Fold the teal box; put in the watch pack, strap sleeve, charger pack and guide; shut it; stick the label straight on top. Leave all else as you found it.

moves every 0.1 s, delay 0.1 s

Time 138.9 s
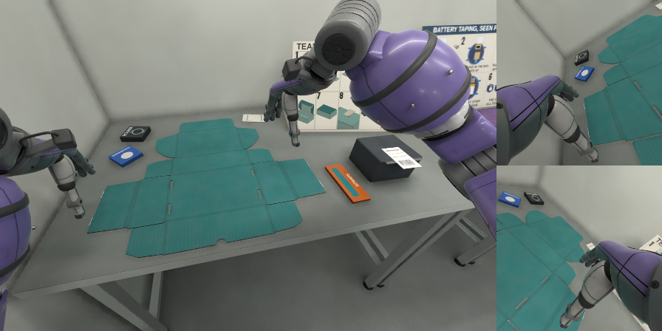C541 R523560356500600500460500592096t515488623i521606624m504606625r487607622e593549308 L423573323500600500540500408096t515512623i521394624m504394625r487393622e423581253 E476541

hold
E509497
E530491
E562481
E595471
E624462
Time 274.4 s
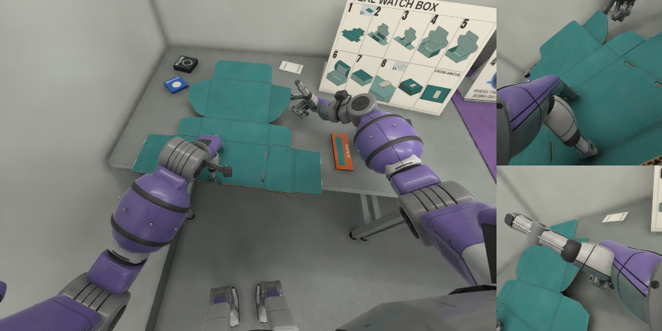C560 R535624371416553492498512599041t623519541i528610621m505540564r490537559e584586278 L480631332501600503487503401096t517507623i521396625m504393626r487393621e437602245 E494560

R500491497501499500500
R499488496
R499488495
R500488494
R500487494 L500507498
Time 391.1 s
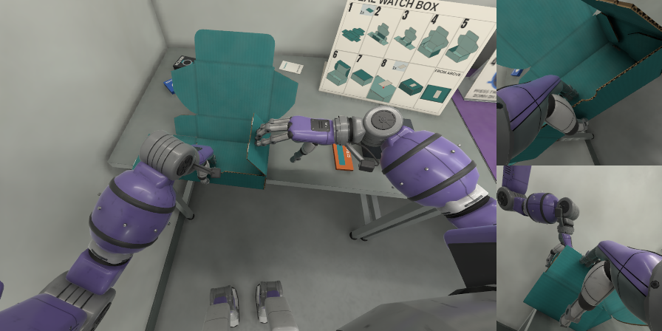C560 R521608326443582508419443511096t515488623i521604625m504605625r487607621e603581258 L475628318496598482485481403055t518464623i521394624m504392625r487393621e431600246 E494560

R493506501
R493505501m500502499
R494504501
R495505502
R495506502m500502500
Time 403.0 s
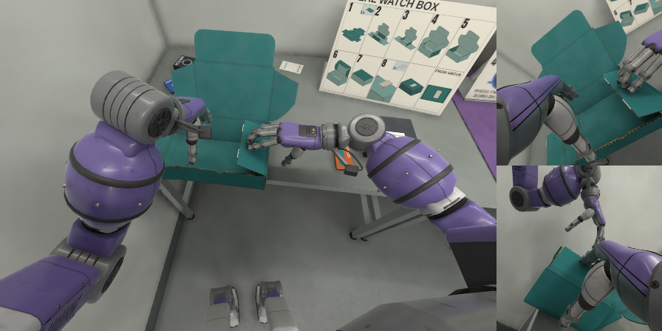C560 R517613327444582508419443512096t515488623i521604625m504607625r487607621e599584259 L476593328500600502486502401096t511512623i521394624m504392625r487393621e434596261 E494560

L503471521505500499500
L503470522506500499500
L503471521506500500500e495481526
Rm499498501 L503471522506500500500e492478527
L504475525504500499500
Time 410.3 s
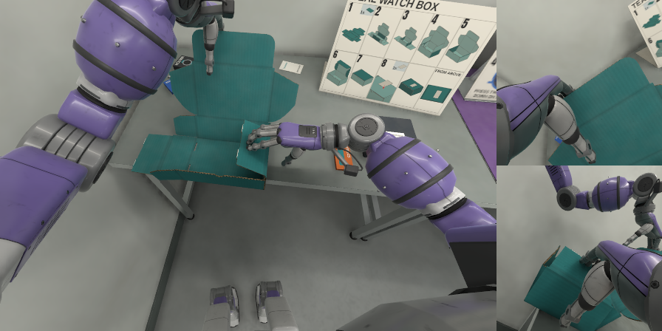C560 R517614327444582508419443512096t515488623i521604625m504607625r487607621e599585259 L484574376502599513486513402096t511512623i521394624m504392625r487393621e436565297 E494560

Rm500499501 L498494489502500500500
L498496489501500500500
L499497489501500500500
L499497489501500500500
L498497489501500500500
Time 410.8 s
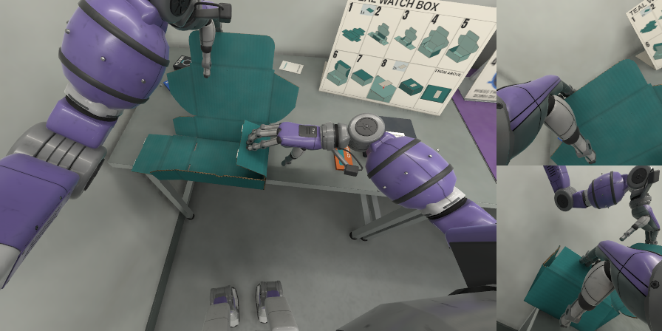C560 R517614327444582508419443512096t515488623i521604625m504607626r487607621e599585259 L484571370502599517486517402096t511512623i521394624m504392625r487393621e432567295 E494560

L498497489
Rm499499500 L498497489501500500500
L499498488
L498498488501500500500
L498498488
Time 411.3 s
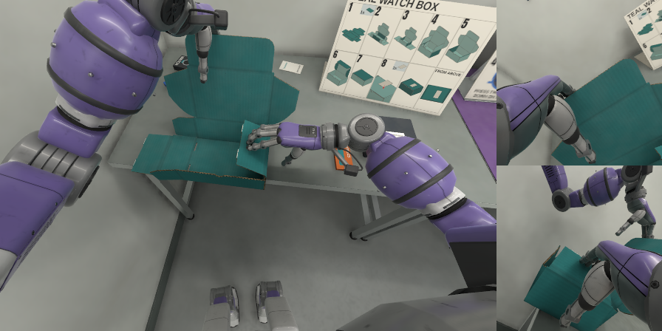C560 R517614327444582508419443512096t515488623i521604625m504607626r487607621e599585259 L483569363502598519486519403096t511512623i521394624m504392625r487393621e429569292 E494560

L498499488501500500500
Rm500499500 L499499489
L499499488501500499500
L499498488
L499499488501500500500
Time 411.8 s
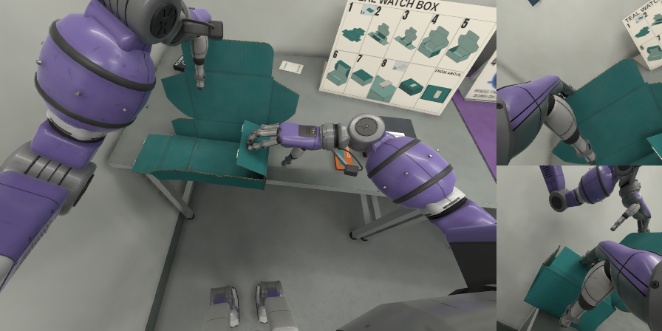C560 R517614327444582508419443512096t515488623i521604625m504607625r487607621e599585259 L482568357503598521486521403096t511512623i521394624m504392625r487393621e427571289 E494560

L499499490
L499499492
L499499492500500500500
L498500491501500500500
L498500489
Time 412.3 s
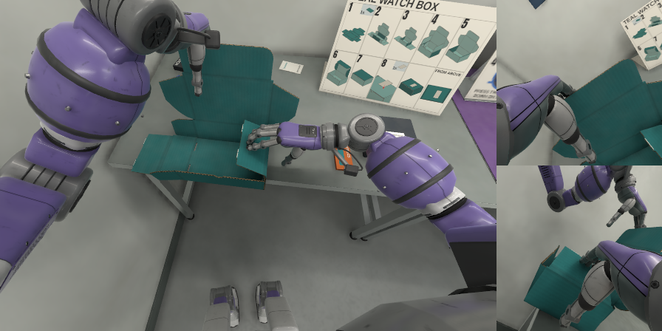C560 R517614327444582508419443512096t515488623i521604625m504607625r487607621e599584259 L481568352503597523486523404096t511512623i521394624m504392625r487393621e425573287 E494560

L499500489501500500500
L499500494
hold
hold
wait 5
R499503501500500497500 L500500498
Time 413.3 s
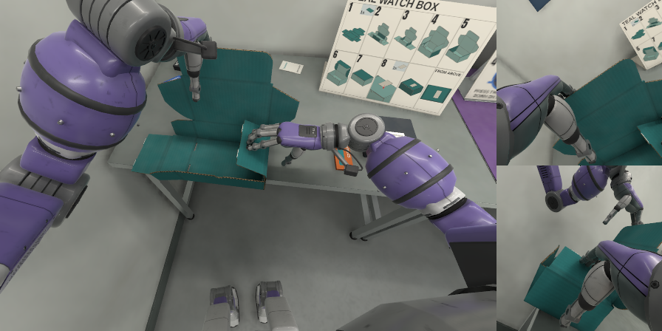C560 R517614327444582508419443512096t515488623i521604625m504606625r487607621e599584259 L481568349503597523486524404096t511512623i521394624m504392625r487393621e424574286 E494560

R498505502500500495500 L499500497
R498505502500500494500m500498500 L499500497
R499504501499500494500 L499500497501500500500
R500503500499500495500i500502499 L500500497
R500503500499500495500 L500500497
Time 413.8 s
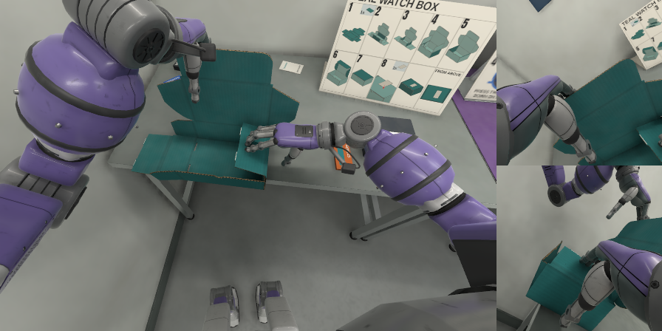C560 R517615327451587507414450512096t515488623i521604625m504607625r487607621e600583262 L480567347503597524486525404096t511512623i521394624m504392625r487393621e423574285 E494560

R500505500499500495500i500502499 L500500497500500499500
R501505500500500496500i500503499 L500500497
R501505500500500496500 L499501497
R501505500499500496500 L499501497
Rm500497501
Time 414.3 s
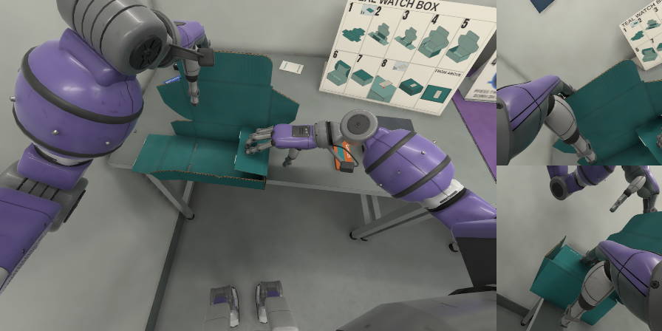C560 R517617327457590507411456512096t515488623i521606624m504607625r487607621e600582263 L480568346504597525487525404096t511512623i521394624m504392625r487393621e423575284 E494560

R500502500
Rm500495502
Ri500499500
hold
Rm501495501
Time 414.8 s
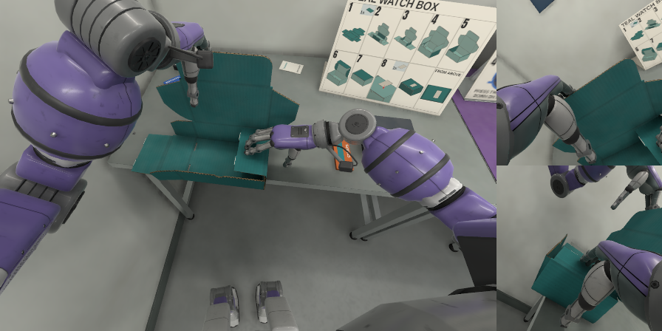C560 R517618327458591506410458513096t515488623i521606624m504608625r487607621e600582264 L480568345504597524487525404096t511512623i521394624m504392625r487393621e422575284 E494560

Ri500501500m501495501
hold
hold
Rt501504501
Rt503517502
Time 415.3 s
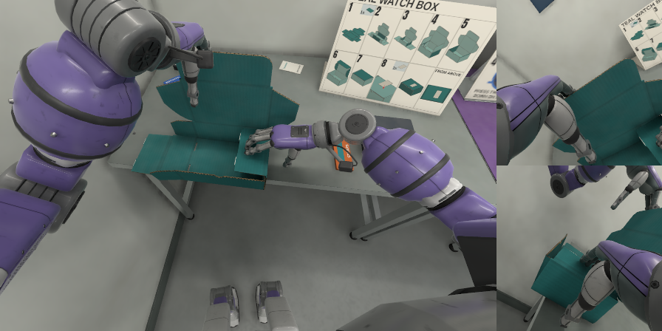C560 R517618327458591506410458513096t515489623i521606624m504607626r487607621e600582264 L480568345504597524487525404096t511512623i521394624m504392625r487393621e422575284 E494560

Rt504528503
Rt504531502
Rt504527499
hold
hold
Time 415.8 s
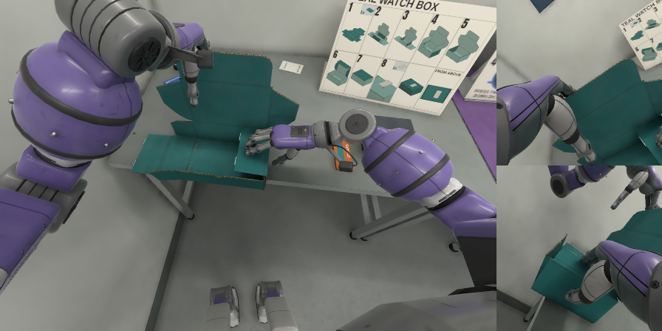C560 R517618327458591506410458513067t520525626i521606624m504607626r487607621e600582264 L480568345504597524487525404096t511512623i521394624m504392625r487393621e422575284 E494560

hold
hold
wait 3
R499501500500500497500
R498501500499500494500
R497501500499499492500
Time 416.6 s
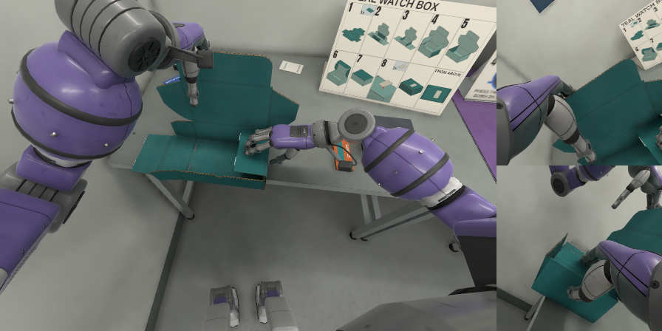C560 R517618327460592506409460513062t521530624i521606624m504606626r487607621e600582264 L480568345504597524487525404096t511512623i521394624m504392625r487393621e422575284 E494560

R497501500499499492500
R497501500498500492500
R497502500498500491500
R496502500498500490500m500498500
R496502500499500490500
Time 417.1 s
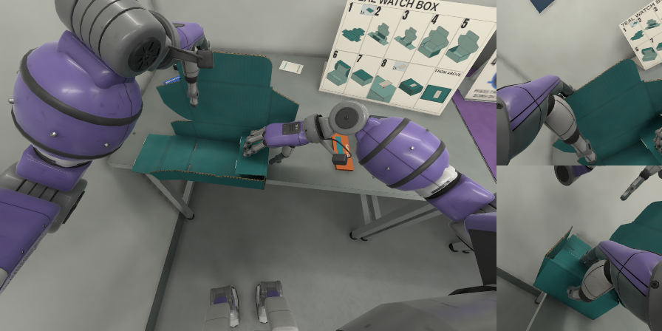C560 R516619328474597504404474513060t521530624i521606624m505604626r487607621e600580269 L480568345504597524487525404096t511512623i521394624m504392625r487393621e422575284 E494560

R496502500499500490500
R497502500499500490500
R497502500498500490500
R497503500498500490500
R498502501499500491500
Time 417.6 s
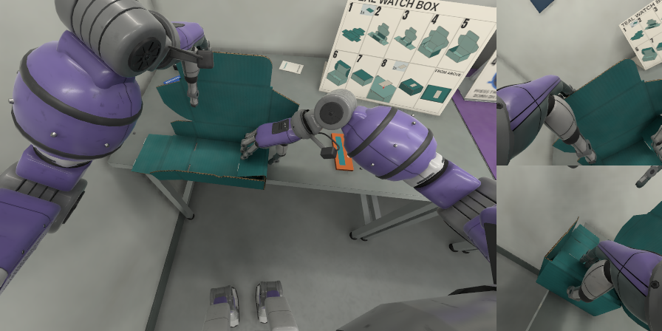C560 R515619328492600501401492514060t521530624i521606624m504603626r487607621e597579275 L480568345504597524487525404096t511512623i521394624m504392625r487393621e422575284 E494560

R499502501499499492500
R499502500499499493500
R499502500499500494500
R499501500499500496500
hold
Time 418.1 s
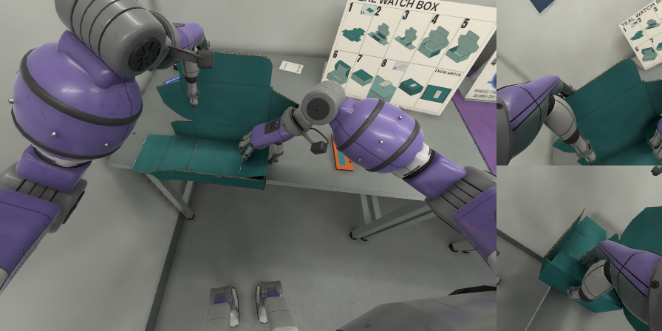C560 R515620328504600499401504513060t521530624i521606624m505603626r487607621e593578280 L480568345504597524487525404096t511512623i521394624m504392625r487393621e423575284 E494560

R500501500500500499500
hold
hold
Ri500498500m499487500r500491501
Ri501487503m499485500r499485503
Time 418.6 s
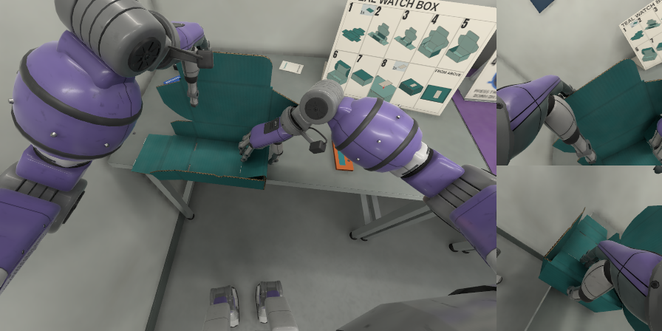C560 R515620328505600499401505513059t521530624i521605624m504601626r488605622e592578281 L480568345504597524487525404096t511512623i521394624m504392625r487393621e422575284 E494560

Ri501485503r499485503
Rt499502500i500485503r499485501
Rt499503499i499486501m500497500r500485500
Rt499504499i499485500m500498500r501487499
Rt500502500i500485501m500494500r501485499
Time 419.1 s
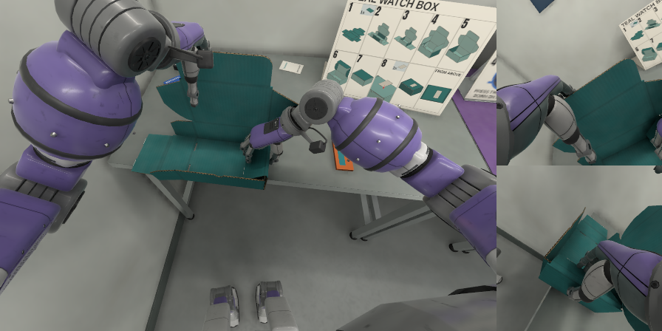C560 R515620328505600499401505513044t521529624i521586627m504589626r487582624e592578281 L480568345504597524487525404096t511512623i521394624m504392625r487393621e423575284 E494560

Ri500485500r501486498
Ri500485499r501486497
hold
hold
hold
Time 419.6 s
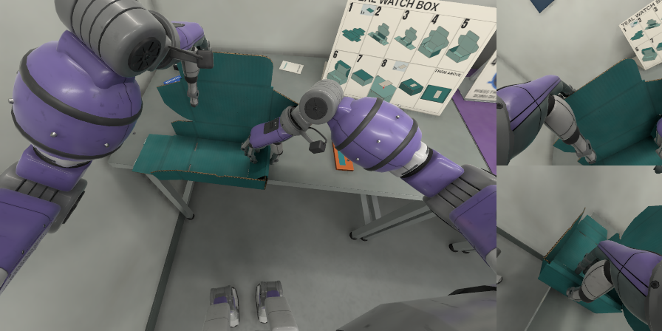C560 R515620328505600499401505513036t521527625i521573627m504584626r488568622e592578281 L480568345504597524487525404096t511512623i521394624m504392625r487393621e423575284 E494560

hold
R502502501500501501500t494500499i500492498m500495499r500501500
R503503502
R503503502500501501500m500495499
R503503502i499496499m500495500
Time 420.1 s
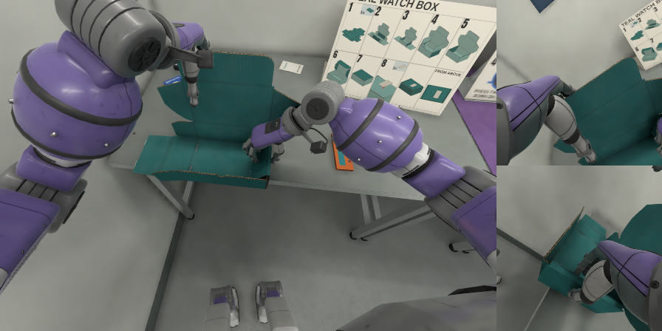C560 R516621328504600499401504514033t516526625i522569626m504579625r488568621e593578280 L480568345504597524487525404096t511512623i521394624m504392625r487393621e422575284 E494560

R503504502500500502500t499500500
R504504503500500502500m500496501
R504505503501500502500i500498500m500496501
R503505503501500502500m500495500
R502504501500500501500m500494500
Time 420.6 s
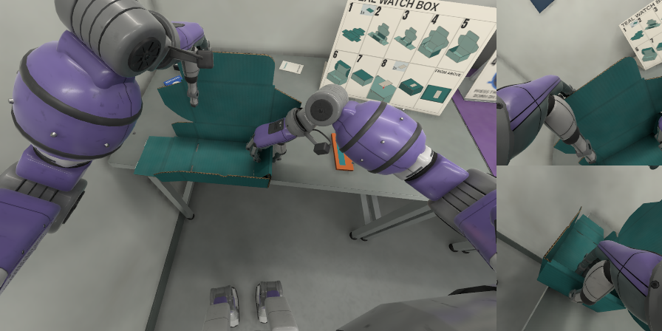C560 R517622329501600500401501514030t515526625i521568626m504573626r488569621e594579279 L480568345504597524487525404096t511512623i521394624m504392625r487393621e423575284 E494560

R502502501m500494500
Rm500495500
Rt500506499i500495499m500499499
Rt501509498i500494498m500499499
Rt501509498i500493498m500498499
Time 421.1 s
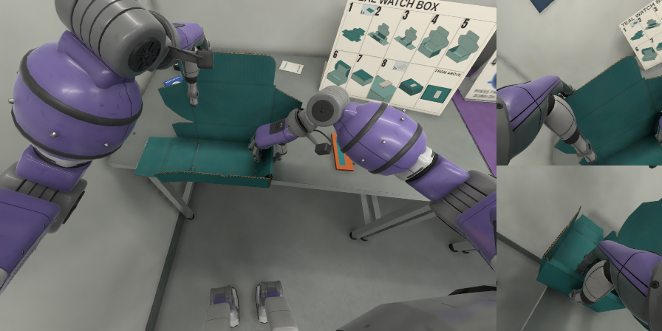C560 R517623330500600500401500514025t515527624i521567626m504569625r488569621e594579278 L480568345504597524487525404096t511512623i521394624m504392625r487393621e423575284 E494560

Rt501509498r500499500
Ri499493499m500497499
Rt501510497i499492498
Rt501511497m500497499r500499500
Rt501512497i500492498
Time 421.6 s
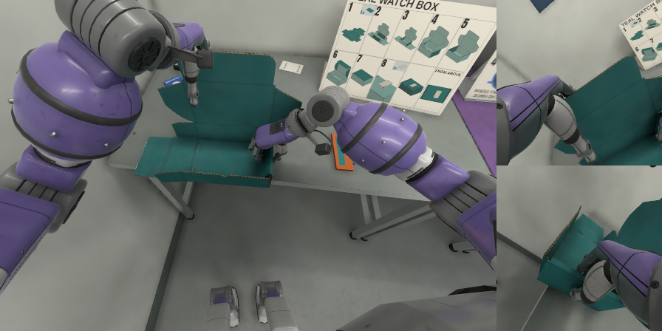C560 R517623330500600500401500514022t515529624i521565625m504567625r488568621e594579278 L480568345504597524487525404096t511512623i521394624m504392625r487393621e422575284 E494560

Rt501512497i500491498m500497499r500499500
Rt501513496i500490497r500499500
Rt501513496i499489497m501496499r500498500
R499499499t501514496i499489497m501496499
Rt501514496i499488497m500495499
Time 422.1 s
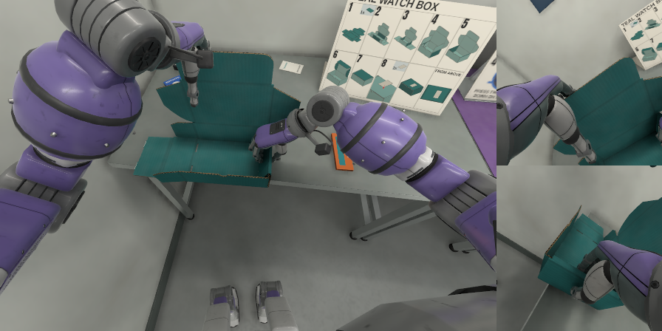C560 R517623330500600500401500514018t515532623i521564625m504566625r488566621e594579278 L480568345504597524487525404096t511512623i521394624m504392625r487393621e422575284 E494560

Rt501516495i499487496r500498499
Rt502517495i499486496m500495499r500497499
Rt502518494i499486495
Rt502519494i500485495m501494498
hold
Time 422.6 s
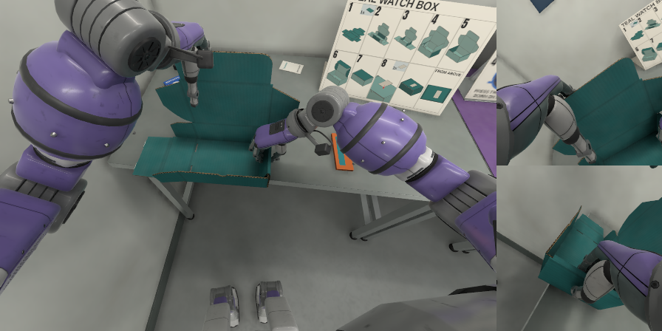C560 R517623329500600500401500514016t515533623i520563625m504564625r488564621e594579278 L480568345504597524487525404096t511512623i521394624m504392625r487393621e422575284 E494560

Rt502521492i500484494
Rt502522492i499483494m500493498
Rt502523491i498482493m500493497r500498500
Rt503524491m500492497
Rt503525490i499481493r500497499
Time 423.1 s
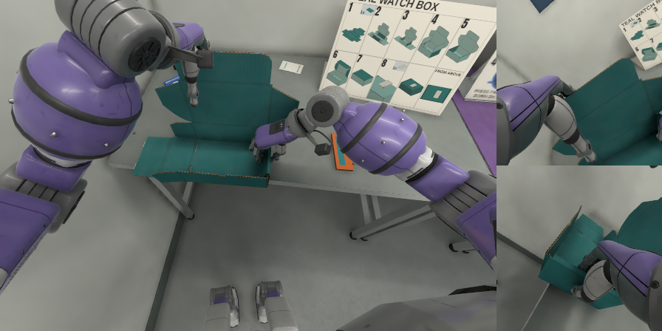C560 R517623329500600500401500514014t515534623i521562625m504564625r488564621e594579278 L480568345504597524487525404096t511512623i521394624m504392625r487393621e422575284 E494560

hold
Rt503526489i500480492m500492497r500496499
Rt503527488
hold
Rt503529487i498479491m500492496r500496499
